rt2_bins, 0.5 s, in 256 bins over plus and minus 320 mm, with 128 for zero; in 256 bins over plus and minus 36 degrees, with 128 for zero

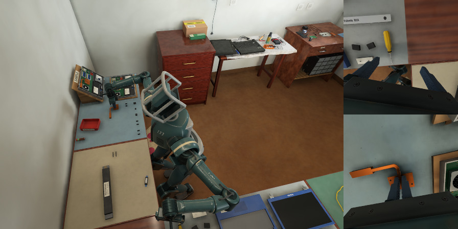R 274 -582 20, 0 0 -100, -26 -97 0, 7. L 265 460 142, -1 0 -100, 83 -56 -1, 110. Base. Camera 371 685 1228, -30 -59 -75, -89 46 0

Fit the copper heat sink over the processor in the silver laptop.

0 125 119 143 128 128 128 254 128 128 128 128 128 128 0 128 128 128
